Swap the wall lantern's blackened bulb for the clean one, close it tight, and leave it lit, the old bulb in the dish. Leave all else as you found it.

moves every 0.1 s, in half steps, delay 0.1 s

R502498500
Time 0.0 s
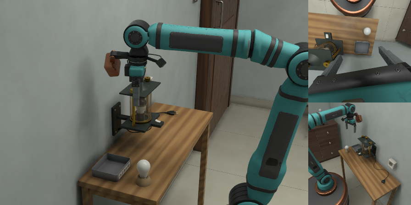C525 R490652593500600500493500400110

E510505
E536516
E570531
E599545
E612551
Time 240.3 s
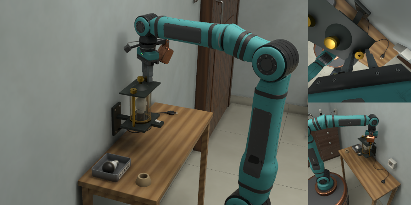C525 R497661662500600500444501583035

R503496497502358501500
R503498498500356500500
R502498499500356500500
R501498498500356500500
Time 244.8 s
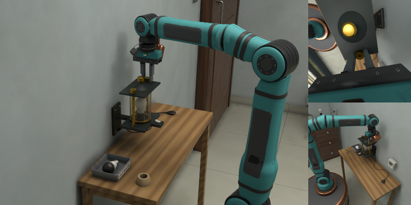C525 R497661662500600500413500550025

R503498500500612500500
R503498500500596500500
R501498498500586500500
R503498499500580500500
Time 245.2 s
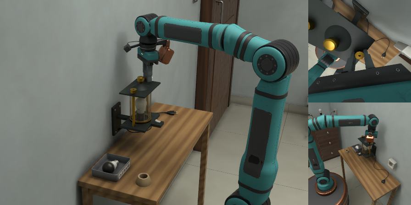C525 R497662662500600500464500593024

R502498499500580500500
R502498500500580500500
R502498500500580500500
R502498500500580500500
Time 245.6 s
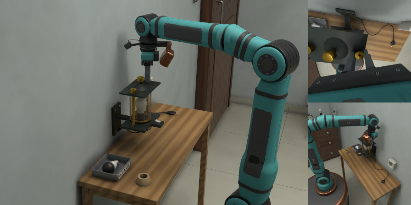C525 R497662662500600500507500600025

R502498500500572500500
R502498499500552500500
hold
hold
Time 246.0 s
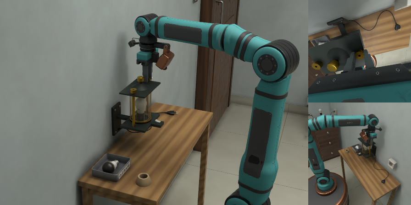C525 R497662662500600500545500589025

hold
hold
R502498499500502500517
hold
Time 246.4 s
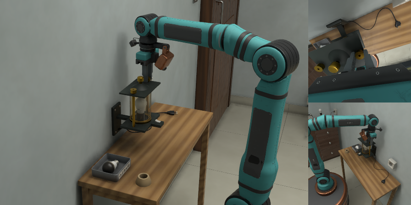C525 R497662662500600500549500587025

R502498499500502500500
hold
hold
hold
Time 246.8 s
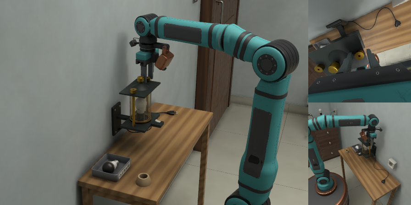C525 R497662662500600500550500587042

R502474499500500500510
R503454501
R508446509
R517458525
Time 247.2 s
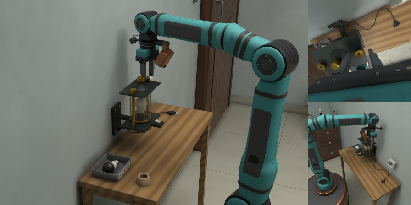C525 R497657662500600500550500587052

R530476552502494503500
R539492577504490507500
R547514595505486509500
R552534604505484509500
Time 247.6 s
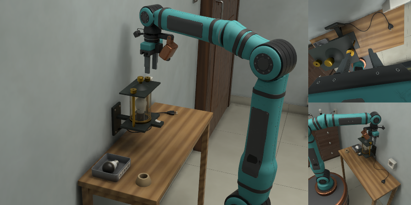C525 R502654671498600501547501588052

R553558607506484508500
R552574606507484510500
R548590601507484510500
R546600598507482510500
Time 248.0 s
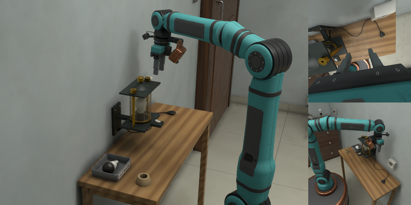C525 R510664689492600503539501592052

R544610592506482509500
R542618589503484509500
R541622583503484509500
R538626580504484511500
